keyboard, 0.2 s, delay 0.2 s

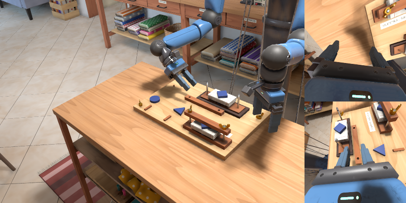R 91 730 1149, 57 58 -58, -72 0 -70, 35. L 305 669 802, -5 100 -6, -20 5 98, 94. Base. Camera 837, -6 57 82, 99 10 0

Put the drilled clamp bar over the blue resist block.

R> d1 f4
